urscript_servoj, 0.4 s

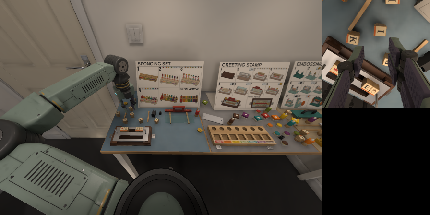R joints -78 104 82 107 74 94 -68, 659 179 103, -1 0 -100, 61 -79 0, 35. Torso joints 608. Base. Head 0 46. Camera 237 0 539, 70 0 -72, 0 -100 0
servoj([-1.3549, 1.8130, 1.4307, 1.8636, 1.2920, 1.6373, -1.1952])
rq_move(180)
set_torso([0.608])
set_base([0.000, 0.000, 0.0000])
set_head([-0.0005, 0.7992])

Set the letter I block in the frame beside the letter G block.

servoj([-1.3350, 1.7771, 1.4743, 1.8632, 1.3470, 1.5990, -1.1363])
